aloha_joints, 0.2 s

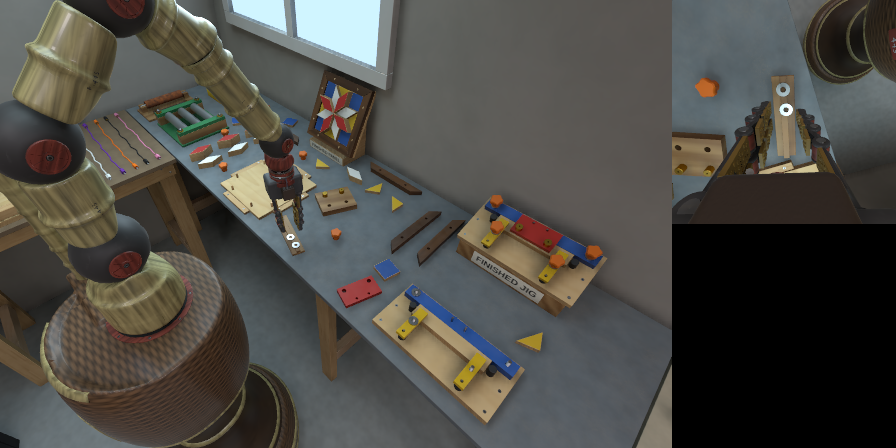R joints 0 -1 38 113 -1 29 115, 443 2 87, 1 -1 -100, -92 39 -1, 35. Torso joints 249. Base. Camera 3 -594 820, 51 48 -71, 68 -74 -1
[-0.008, -0.009, 0.667, 1.970, -0.022, 0.502, 2.000, 0.26, 0.249, 0.000, 0.000, 0.000]

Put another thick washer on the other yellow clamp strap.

[-0.020, 0.019, 0.687, 1.959, 0.005, 0.465, 1.987, 0.26, 0.249, 0.000, 0.000, 0.000]
